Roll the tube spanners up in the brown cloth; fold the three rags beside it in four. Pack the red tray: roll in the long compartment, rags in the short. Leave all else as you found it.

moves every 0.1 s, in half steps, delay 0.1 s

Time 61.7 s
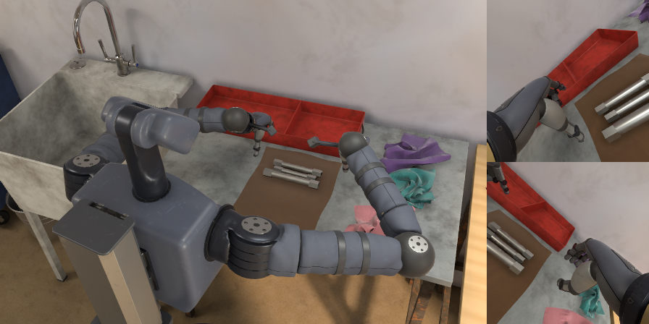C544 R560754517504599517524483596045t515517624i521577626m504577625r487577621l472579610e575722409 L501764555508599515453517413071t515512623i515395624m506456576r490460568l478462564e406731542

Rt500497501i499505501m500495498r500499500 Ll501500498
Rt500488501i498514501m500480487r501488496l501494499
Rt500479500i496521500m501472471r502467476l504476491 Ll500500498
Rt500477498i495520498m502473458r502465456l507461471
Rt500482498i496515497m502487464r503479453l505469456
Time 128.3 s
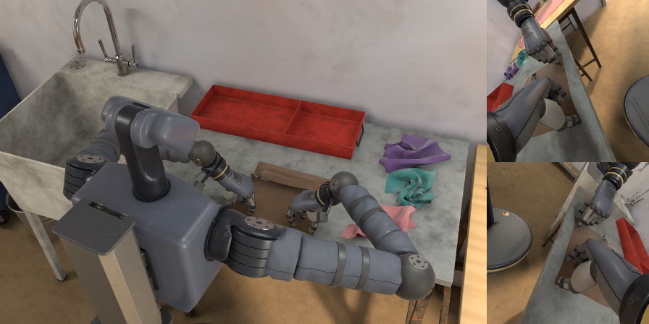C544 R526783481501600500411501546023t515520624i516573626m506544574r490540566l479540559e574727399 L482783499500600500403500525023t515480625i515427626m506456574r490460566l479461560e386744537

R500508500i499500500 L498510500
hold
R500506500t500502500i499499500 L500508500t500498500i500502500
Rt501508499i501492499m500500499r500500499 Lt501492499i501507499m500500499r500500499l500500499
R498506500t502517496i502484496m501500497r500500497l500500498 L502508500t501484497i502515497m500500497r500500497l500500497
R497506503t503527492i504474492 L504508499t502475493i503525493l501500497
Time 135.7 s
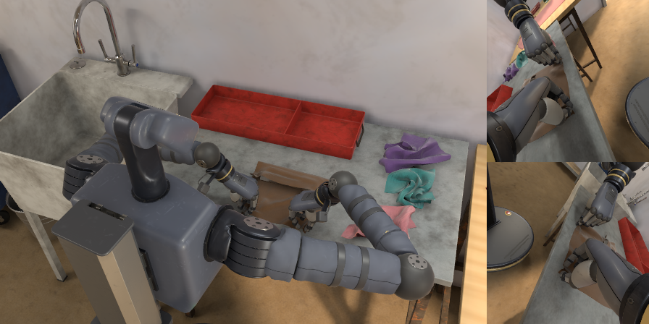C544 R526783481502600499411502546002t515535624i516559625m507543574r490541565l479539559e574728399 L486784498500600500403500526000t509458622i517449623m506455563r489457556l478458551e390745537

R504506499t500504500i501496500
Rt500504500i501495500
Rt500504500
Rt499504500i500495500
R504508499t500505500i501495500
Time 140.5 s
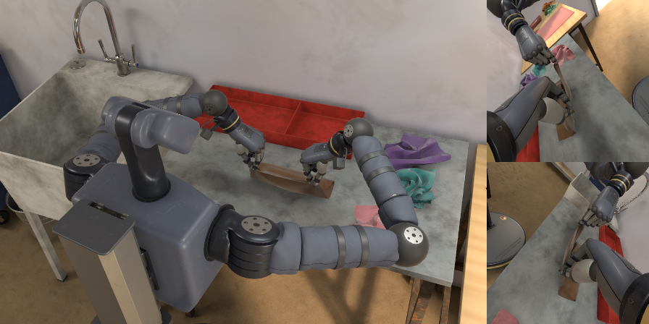C544 R535753500500600500408500540000t516540625i517552626m507545563r490543556l478542551e575723419 L492753518500600500407500537000t509457622i517449624m506455563r489457556l478458551e396728543

R516484541500498500500 L516484541
R516486541 L517486543500502500500
R518490541 L517490543
R519494543 L516492541
R516496541 L516496539
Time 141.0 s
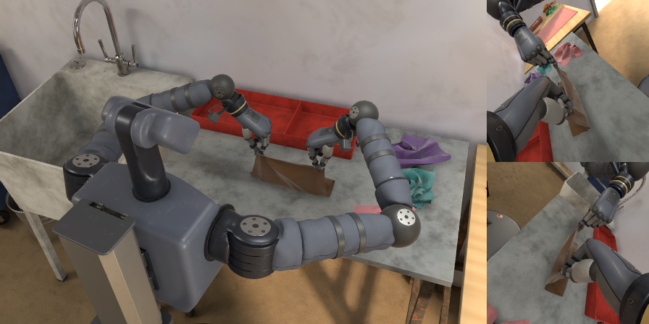C544 R540750512500600499408500539000t516540625i517552626m507545563r490543556l478542551e572722431 L497750529500600499408500538000t509457622i517449624m506455563r489457556l478458551e401726543

R515500537 L514500540502502500500e513490501
R515504536 L513504538
R515504536 L515504536
R514506534 L514506532
R513508530 L511506530
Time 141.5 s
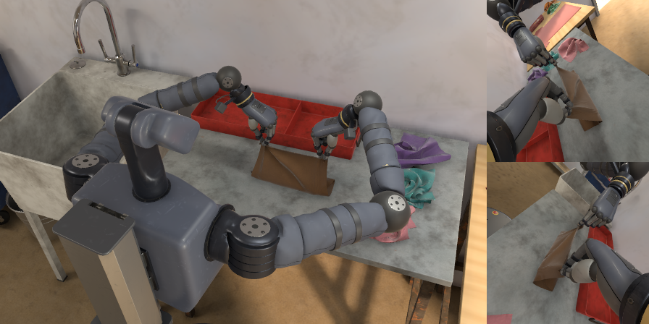C544 R544751521500600499408500539000t516540625i517552626m507545563r490543556l478542551e570721438 L501751538500600500408500539000t509457622i517449624m506455563r489457556l478458551e404725543

R511508528 L509508529
R510506524 L508508523
R505504513 L505506513
R503502503
hold
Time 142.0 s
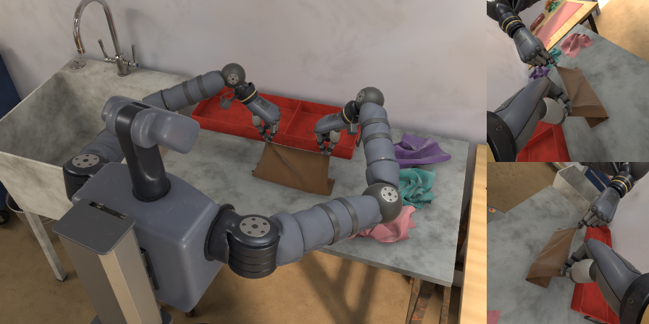C544 R547753527500600499408500539000t516540625i517552626m507545563r490543556l478542551e567721445 L503753544500600500408500539000t509457622i517449624m506455563r489457556l478458551e407725543

L498498499
hold
hold
hold
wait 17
R504504507502498500500 L504504509
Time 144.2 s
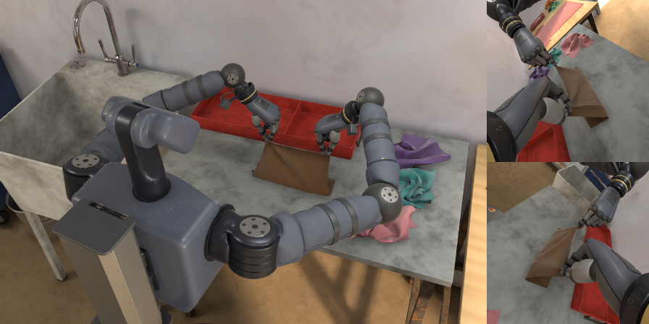C544 R547753527500600500408500539000t516540625i517552626m507545563r490543556l478542551e567721445 L503753544500600500408500539000t509457622i517449624m506455563r489457556l478458551e407725543

R506510517 L507510519
R510516522501500498500 L510516522502498500500
R510520522503500497500 L510518522503498497500
R510520522e491498514 L510520522503500497500
R510522522504500499500 L510522522504500499500
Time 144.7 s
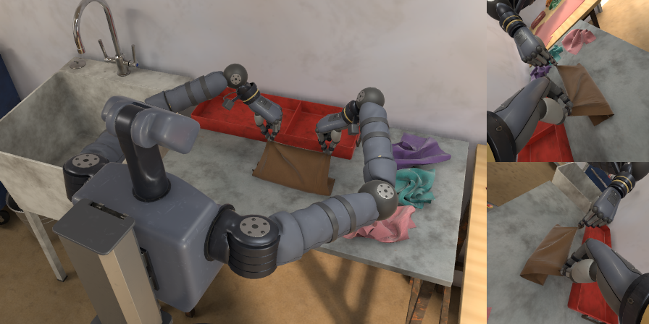C544 R549757532501600502408500539000t516540625i517552626m507545563r490543556l478542551e564722449 L505756549501600502408500538000t509457622i517449624m506455563r489457556l478458551e410727542

R510524522505500497500 L510526522506500499500
R509528520507500496500 L510528522505500497500
R507532521507500496500 L509530520507500496500
R507534519507500496500 L509532518510500498500
R506534517509500496500 L506534515509500496500
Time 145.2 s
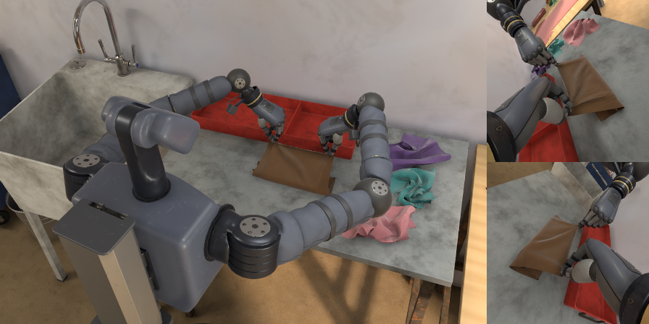C544 R551763538503600506408500539000t516540625i517552626m507545563r490543556l478542551e562724452 L508763555503600506408500538000t509457622i517449624m506455563r489457556l478458551e412729541

R506534515510500498500 L505536513507500496500i505526485
R504534509508500498500 L503534512507500496500
R504532507505500497500 L502534510508500498500e495512497
R501532506505500497500 L501532506506500499500t509473487e496508499
R501530506 L501530506
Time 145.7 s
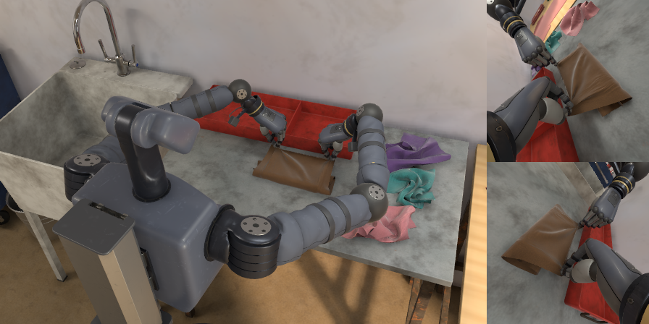C544 R553774542506599514408500539000t516540625i517552626m507545563r490543556l478542551e561730452 L510774559506599514408500539000t509457622i517449624m506455563r489457556l478458551e411734540

R501528504504500499500 L499528504502500500500
R500524502 L500524502504500499500t509472486i505527484
R500514500 L500514500
hold
hold
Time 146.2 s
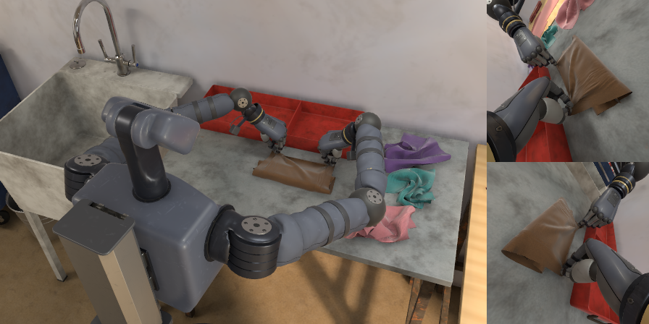C544 R553780543507598516408500539000t516540625i517552626m507545563r490543556l478542551e560732452 L510780560506598516408500539000t509457622i518449624m506455563r489457556l478458551e411736539

hold
R502500500502500500500 L500500502501500498500
R502502501 L501502504503500497500
R501504506501500498500 L501504504505500497500
R501506506503500497500 L501504504508500498500
R503504505 L501504504506500499500
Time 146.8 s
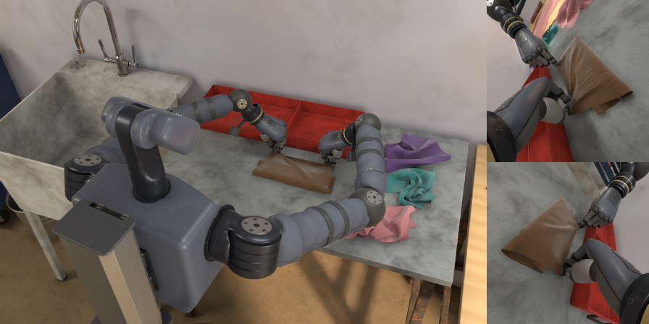C544 R553780543508598518408500538000t516540625i517552626m507545563r490543556l478542551e560733452 L510780561509598519408501539000t509457622i518449624m506455563r489457556l478458551e410737539

R503504503502500500500 L501502504503500497500
R500502502502500500500
L500500500502500500500
hold
hold
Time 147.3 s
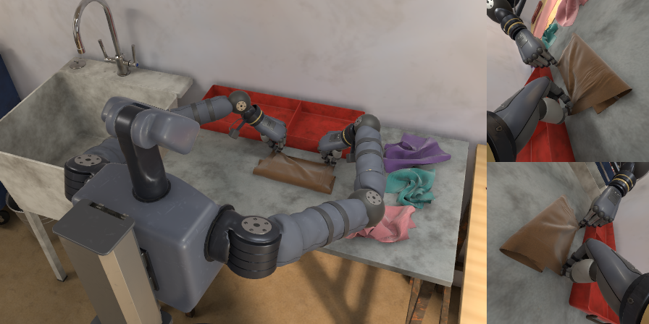C544 R553781544508598519408500539000t516540625i517552626m507545563r490543556l478542551e560733452 L511781561510597522408501539000t509457622i518449624m506455563r489457556l478458551e410737539

R502500500 L498500500
R504498499t503532484i506470484m500499502r500499501l500499501 L496500501t509477489i504523488m500500501r500501501l500500501
R506498499t500515493i502487494m500499505r500499502l500500503 L495500503t507491497i501509496m500500502r500501502
R507500496t499502498i500499499m500499510r500498505l500499505 L493500504t506506502i499495501m500501506r500502505l501503505
R507500496t499491499i498512500r500498509l501498505 L493500504t506512502i498488501m500501510r500502509l501502504
